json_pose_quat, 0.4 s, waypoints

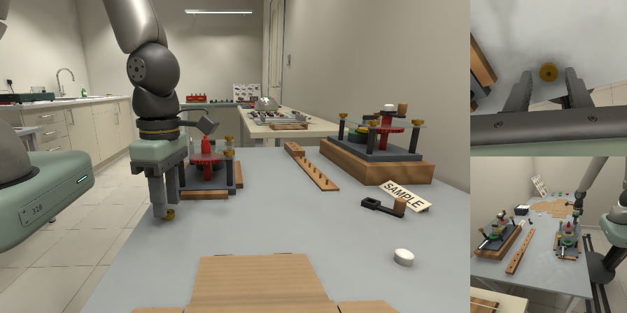R 351 -8 831, 0 0 -100, -26 -97 0, 40. Base. Camera 451 -409 1029, 5 96 -28, 100 -6 -1
{"arm": {"position": [0.351, -0.008, 0.831], "rotation": [0.001, 0.992, -0.129, -0.001], "gripper": 0.040}, "base": [0.000, 0.000, 0.000]}

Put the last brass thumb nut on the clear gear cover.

{"arm": {"position": [0.351, -0.008, 0.815], "rotation": [0.000, 0.987, -0.163, -0.001], "gripper": 0.000}}
